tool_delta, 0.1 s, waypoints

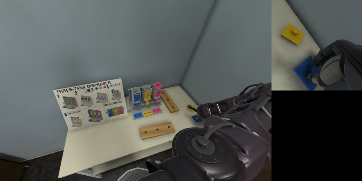R 444 629 351, 1 100 0, 82 -1 57, 9, tips 13 26 104, 20 48 105, 5 49 105, -8 34 50, -18 33 45. Base. Head -36 45. Camera 683, 0 71 70, 100 0 0

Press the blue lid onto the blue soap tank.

R501500500501500499491t501512496i498494498m500494498r500500500l500500500 B500500500 E501500
